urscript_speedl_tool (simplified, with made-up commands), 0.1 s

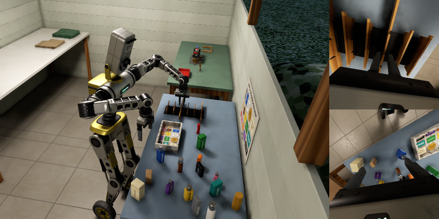R -65 915 1171, 0 100 0, 41 0 91, 110. L 188 1112 1816, 0 100 0, -99 0 16, 21. Base. Camera 1189, 2 54 84, 100 -5 0

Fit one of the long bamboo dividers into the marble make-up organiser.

right: speedl(in_tool([0.000, 0.000, 0.000, 0.00, 0.00, 0.00]), a=5)
right: rq_move(0)
left: speedl(in_tool([0.015, 0.006, 0.107, 0.00, 0.00, 0.00]), a=5)
left: rq_move(207)
set_base([0.000, 0.000, 0.00])
